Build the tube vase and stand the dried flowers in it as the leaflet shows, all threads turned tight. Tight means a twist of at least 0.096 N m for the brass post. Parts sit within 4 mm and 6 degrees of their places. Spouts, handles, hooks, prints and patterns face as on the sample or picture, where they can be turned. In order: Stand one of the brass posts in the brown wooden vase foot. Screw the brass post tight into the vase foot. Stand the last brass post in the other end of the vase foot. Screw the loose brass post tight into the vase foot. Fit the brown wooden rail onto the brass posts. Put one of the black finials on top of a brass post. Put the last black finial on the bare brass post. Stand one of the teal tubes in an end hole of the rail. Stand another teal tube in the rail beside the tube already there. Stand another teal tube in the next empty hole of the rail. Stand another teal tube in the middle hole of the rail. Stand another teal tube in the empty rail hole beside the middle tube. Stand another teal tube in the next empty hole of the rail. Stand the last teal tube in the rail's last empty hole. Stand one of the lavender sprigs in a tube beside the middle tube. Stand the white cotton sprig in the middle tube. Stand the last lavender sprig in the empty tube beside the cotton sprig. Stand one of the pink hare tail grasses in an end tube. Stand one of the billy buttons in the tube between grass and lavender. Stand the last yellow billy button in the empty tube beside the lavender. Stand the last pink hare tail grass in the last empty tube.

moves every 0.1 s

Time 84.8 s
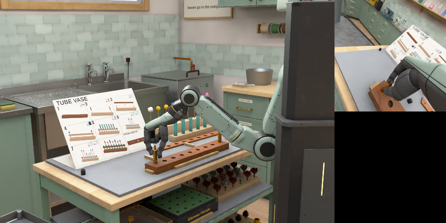C513 R485625630493600498407494536003t519540649i523570650m508554584r486551575e590617617

Rt502497499i498505500
Rt502496500i499505500
Rt497497500i503503500
Rt490501500i509500500
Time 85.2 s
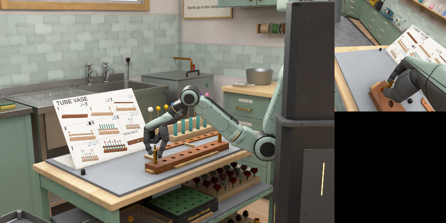C513 R485625630493600498407494536008t521537649i521574650m508554584r486551575e590617617

Rt486505500i513495500
Rt487507500i511493500
Rt495508500i504492499
Rt504511499i497490498
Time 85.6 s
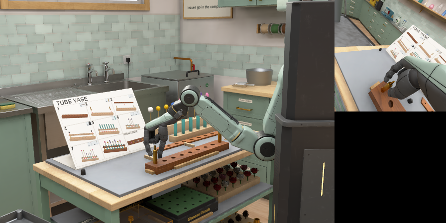C513 R485625630493600498407494536000t505542649i535568650m508554584r486551575e590617617

Rt511513498i494487496
Rt513508499i495491497
R500500500
Ri496492497
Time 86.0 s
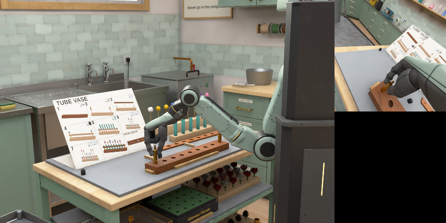C513 R485625630493600498407494536000t509545649i532565650m508554584r486551575e590617617

Rt512509497i496492496
Rt512510497i495491496
Rt512511496i495490495
Rt513512496
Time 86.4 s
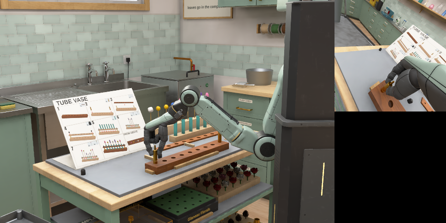C513 R485625630493600498407494536001t513541649i526568650m508554584r486551575e590617617

Rt512514495i497488495
Ri499487496
Rt504500499i498501500
Rt502498500i499503500
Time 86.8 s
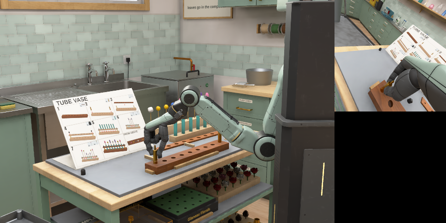C513 R485625630493600498407494536003t520539649i522570650m508554584r486551575e590617617

Rt502496500i499505500
Rt499497500i501504500
R500500500t493499500i507501500
Rt487504500i512497500
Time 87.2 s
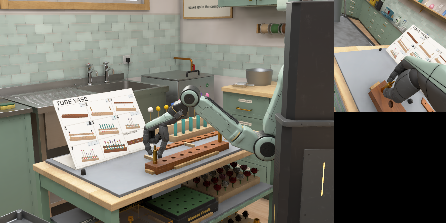C513 R485625630493600498407494536009t519536649i523575650m508554584r486551575e590617617

Rt486507500i512493500
Rt492508500i507493500
Rt501510499i500491498
Rt509512498i495488496
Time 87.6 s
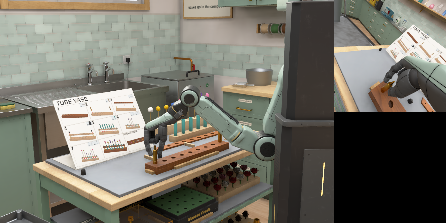C513 R485625630493600498407494536000t507544649i535567650m508554584r486551575e590617617

Rt511513498i494487496
Rt512508499i496492498
Ri496492497
Rt512508498i495492496
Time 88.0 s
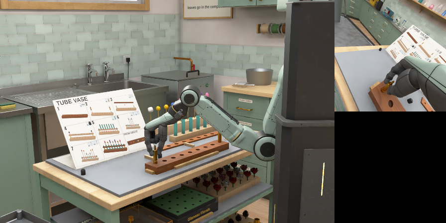C513 R485625630493600498407494536000t510544649i532565650m508554584r486551575e590617617

Rt512510497
Rt512511496i495490495
Rt513512496i496489496
Rt512513495i496489495
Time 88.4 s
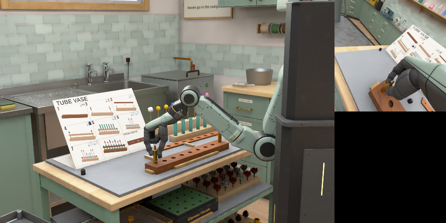C513 R485625630493600498407494536001t514541649i526568650m508554584r486551575e590617617

Rt512514495
hold
Rt503499499i499502500
Rt501496500i499505501
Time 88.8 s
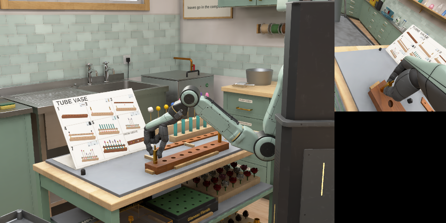C513 R485626630493600498407494536004t521539649i522570650m508554584r486551575e590617617

Rt500496500i499505500
Rt495498500i504503500
Rt489502500i510499500
Rt486506500i513495500
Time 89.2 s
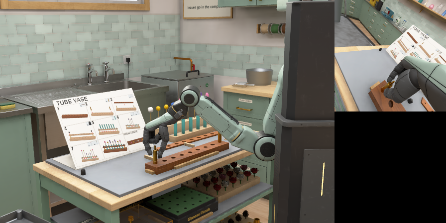C513 R485625630493600498407494536009t516536649i526575650m508554584r486551575e590617617

Rt489508500i510493500
Rt497509500i503492499
Rt506511499i497489498
Rt511513498i494486496
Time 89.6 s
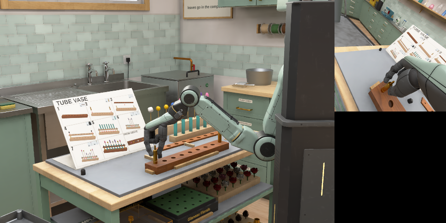C513 R485625630493600498407494536000t506544649i534566650m508554584r486551575e590617617

Rt512508499i495491497
hold
Rt512508498i496492496
Rt512509497i495492496
